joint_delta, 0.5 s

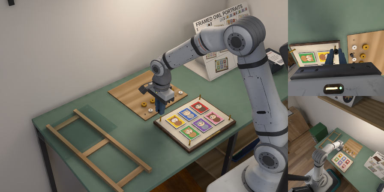R joints -14 22 112 0 46 -79, 525 116 80, 0 0 -100, 100 5 0, 14. Torso joints 508. Base. Camera -319 810 1032, 63 -46 -63, -58 -81 0

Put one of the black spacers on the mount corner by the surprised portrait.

R501502512500487500492
